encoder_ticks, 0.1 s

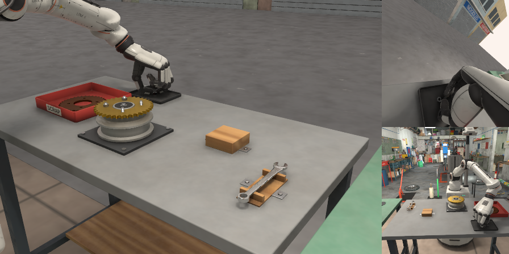R joints -23 52 58 -61 66 65, 834 200 2, 4 -3 -100, 77 -64 5, 0, tips 24 50 155, 26 80 157, 9 61 105, -14 57 94, -31 55 85. Torso joints 409. Base. Camera 18 -751 409, 66 64 -39, 69 -73 -1
1786,2641,2712,1357,2803,2786,0,24,50,155,26,80,157,9,61,105,-14,57,94,-31,55,85,409,0,0,2048

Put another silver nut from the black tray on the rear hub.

1786,2641,2714,1356,2803,2787,0,25,54,153,26,79,155,9,61,101,-14,57,90,-30,56,82,409,0,0,2048
